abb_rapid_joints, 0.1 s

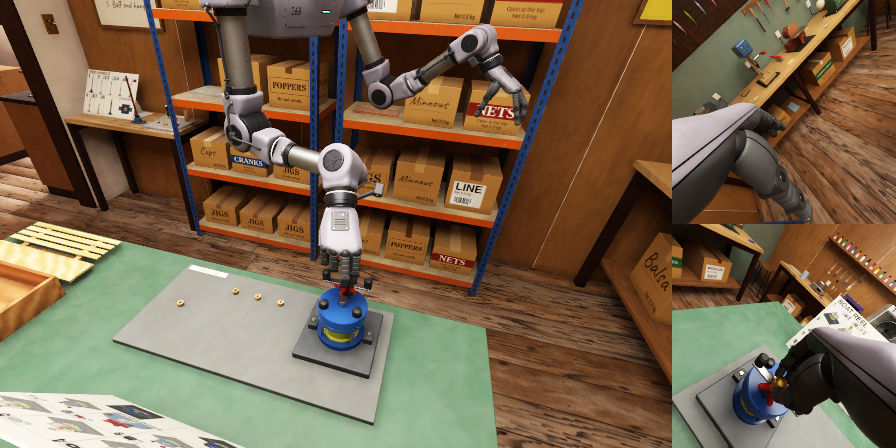R joints -4 -1 94 -37 -66 61, 437 -356 164, 5 -6 -100, 59 -80 8, 12, tips 14 33 124, 22 60 125, 5 59 124, -12 42 57, -27 39 52. L joints 16 13 113 12 -92 5, 530 326 354, 0 0 -100, -100 0 0, 96, tips 15 12 123, 26 -105 124, 5 -106 125, -16 -106 122, -40 -102 103. Torso joints 668. Base. Camera 679 -793 612, -45 71 -55, 83 55 4
T_ROB_R: MoveAbsJ [-4.3,-0.9,94.1,-36.5,-66.5,61.3], vmax, fine, tool0;
T_ROB_R: g_MoveTo 11.9;
T_ROB_R: Set_thumb [13.7,32.6,124.0];
T_ROB_R: Set_index [21.6,59.8,125.2];
T_ROB_R: Set_middle [5.0,59.3,124.3];
T_ROB_R: Set_ring [-11.6,41.5,57.0];
T_ROB_R: Set_little [-27.4,38.6,52.4];
T_ROB_L: MoveAbsJ [16.1,12.7,113.1,11.8,-91.6,5.0], vmax, fine, tool0;
T_ROB_L: g_MoveTo 96.0;
T_ROB_L: Set_thumb [15.0,12.0,123.1];
T_ROB_L: Set_index [25.9,-105.4,124.4];
T_ROB_L: Set_middle [5.0,-106.2,125.3];
T_ROB_L: Set_ring [-16.1,-106.3,121.7];
T_ROB_L: Set_little [-39.7,-102.0,103.2];
Set_torso [667.6];
Set_base [0.0,0.0,0.0];

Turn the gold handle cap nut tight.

T_ROB_R: MoveAbsJ [3.6,-4.1,84.4,-45.7,-81.8,83.3], vmax, fine, tool0;
T_ROB_R: g_MoveTo 0.1;
T_ROB_R: Set_thumb [16.2,49.2,118.3];
T_ROB_R: Set_index [20.6,51.3,122.3];
T_ROB_R: Set_middle [5.0,54.1,122.1];
T_ROB_R: Set_ring [-11.6,42.3,56.3];
T_ROB_R: Set_little [-27.1,38.5,52.4];
T_ROB_L: MoveAbsJ [16.2,12.7,113.0,11.9,-91.7,5.0], vmax, fine, tool0;
